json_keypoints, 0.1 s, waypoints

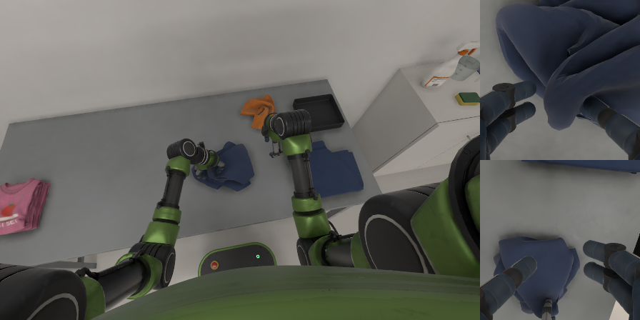R 481 -199 232, -1 0 -100, -98 -21 1, 44, tips 0 -31 146, 12 30 147, -12 30 147. L 482 42 78, 0 0 -100, 9 -100 0, 45, tips 0 31 145, 12 -31 146, -12 -31 146. Base. Camera 95 -12 952, 43 -8 -90, -18 -98 0
{"right": {"points": [482.0, -198.8, 352.4, 512.5, -192.1, 232.2, 449.9, -205.7, 232.6], "thumb": [0.0, -31.1, 145.7], "index": [11.5, 30.1, 146.7], "middle": [-11.5, 30.0, 146.6]}, "left": {"points": [481.8, 42.1, 198.3, 484.7, 9.8, 78.3, 479.2, 74.4, 78.3], "thumb": [0.0, 31.1, 145.1], "index": [11.5, -30.9, 146.4], "middle": [-11.5, -30.8, 146.4]}, "base": [0.0, 0.0, 0.000]}

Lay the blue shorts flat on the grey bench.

{"right": {"points": [481.7, -197.6, 352.3, 512.2, -192.0, 232.0, 449.9, -206.1, 232.6], "thumb": [0.0, -30.5, 145.6], "index": [11.5, 30.4, 146.7], "middle": [-11.5, 30.2, 146.6]}, "left": {"points": [482.1, 40.8, 197.8, 484.3, 16.4, 77.7, 479.4, 66.1, 77.9], "thumb": [0.0, 23.8, 143.1], "index": [11.5, -25.4, 145.0], "middle": [-11.5, -25.3, 145.0]}, "base": [-0.5, 0.2, 0.001]}
